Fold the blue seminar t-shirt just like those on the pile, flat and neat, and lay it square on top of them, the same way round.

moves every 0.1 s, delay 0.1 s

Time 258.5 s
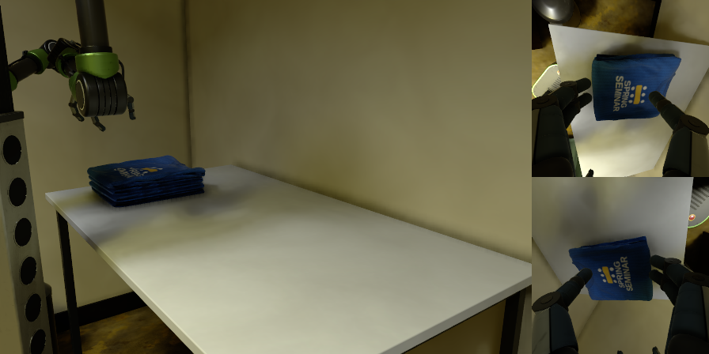C514 R381544621523596516415527455080t500451645i512548646m488548647e400518535 L344544678520597514579476556081t500550645i512452646m488452646e289516582

hold
R500499498
hold
hold
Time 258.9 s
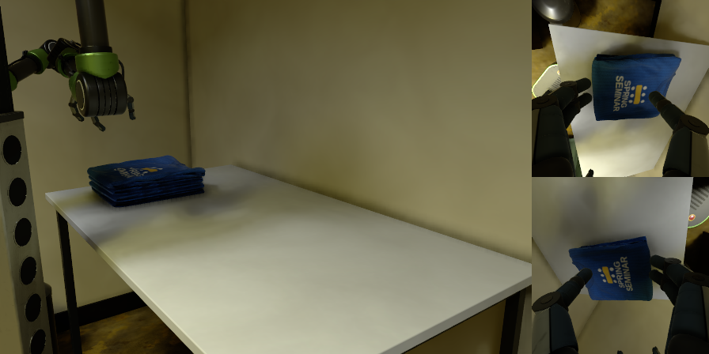C514 R381544621523596516415527455080t500451645i512548646m488548647e400518535 L344544678520597514579476556081t500550645i512452646m488452646e289516582

hold
hold
hold
hold
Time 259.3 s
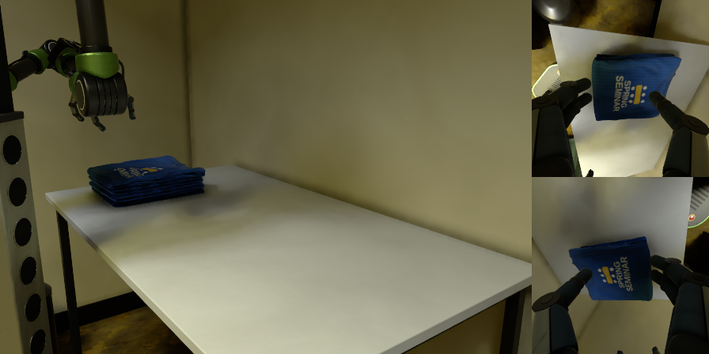C514 R381544621523596516415527455080t500451645i512548646m488548647e400518535 L344544678520597514579476556081t500550645i512452646m488452646e289516582

done
